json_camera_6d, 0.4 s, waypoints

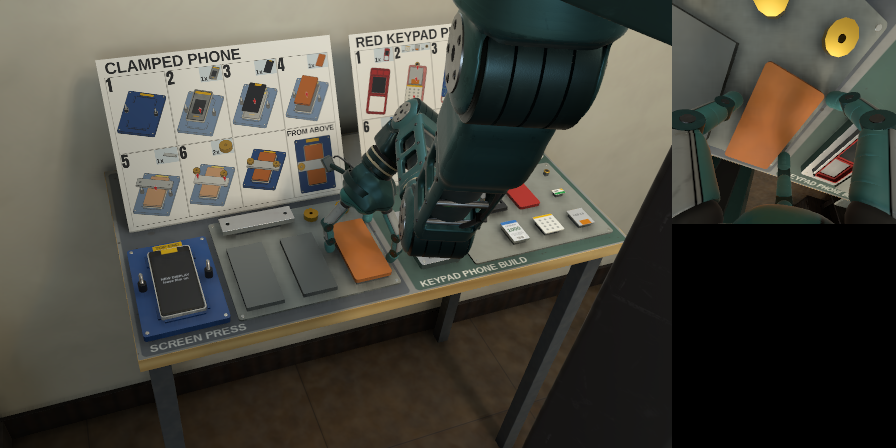R 48 26 1181, -6 74 67, 94 -19 30, 107, tips 0 -62 153, 54 31 153, -53 31 152. Base. Camera 818, 7 -74 -67
{"arm": {"position": [0.048, 0.026, 1.181], "rotation": [-0.345, -0.644, 0.683, 0.937, -0.189, 0.295], "gripper": 0.107, "thumb": [0.000, -0.062, 0.153], "index": [0.054, 0.031, 0.153], "middle": [-0.053, 0.031, 0.152]}, "base": [0.000, 0.000, 0.000]}

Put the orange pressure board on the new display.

{"arm": {"position": [0.048, 0.026, 1.181], "rotation": [-0.345, -0.645, 0.682, 0.937, -0.189, 0.295], "gripper": 0.094, "thumb": [0.000, -0.057, 0.153], "index": [0.048, 0.028, 0.153], "middle": [-0.046, 0.026, 0.152]}, "base": [0.000, 0.000, 0.000]}
